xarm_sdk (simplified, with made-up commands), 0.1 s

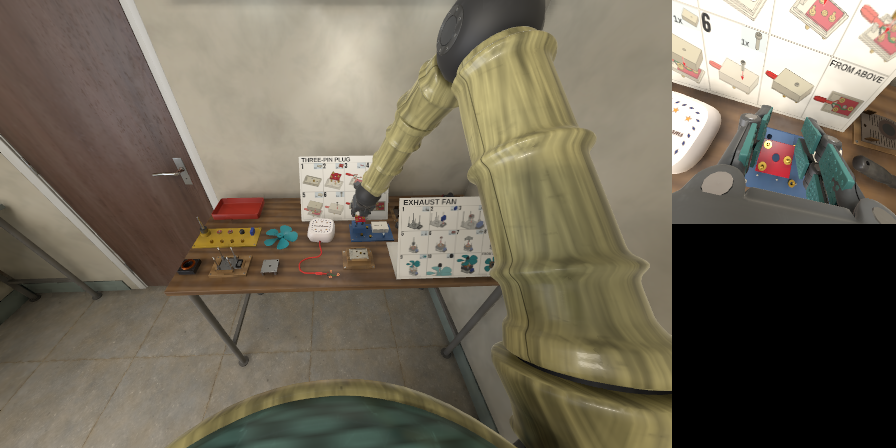R 894 -179 115, 62 -4 -78, -5 -100 1, 41. Camera 135 -8 709, 75 -7 -66, -9 -100 0
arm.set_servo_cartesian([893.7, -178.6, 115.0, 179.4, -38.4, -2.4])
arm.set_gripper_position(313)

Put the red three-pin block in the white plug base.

arm.set_servo_cartesian([846.2, -172.5, 121.7, 179.5, -37.9, -2.4])
arm.set_gripper_position(235)
